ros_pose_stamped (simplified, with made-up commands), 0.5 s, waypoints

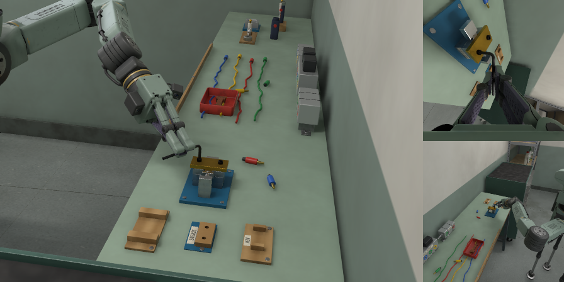R 421 -473 96, -3 -86 -51, 2 -51 86, 4. Base. Camera -143 -1152 543, 62 65 -44, 74 -67 6
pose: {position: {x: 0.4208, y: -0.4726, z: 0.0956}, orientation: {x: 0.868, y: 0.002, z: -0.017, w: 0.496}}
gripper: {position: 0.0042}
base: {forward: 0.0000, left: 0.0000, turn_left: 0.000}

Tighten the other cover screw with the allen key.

pose: {position: {x: 0.4308, y: -0.4536, z: 0.0946}, orientation: {x: 0.857, y: -0.153, z: -0.101, w: 0.482}}
gripper: {position: 0.0000}
base: {forward: -0.0001, left: -0.0001, turn_left: 0.000}
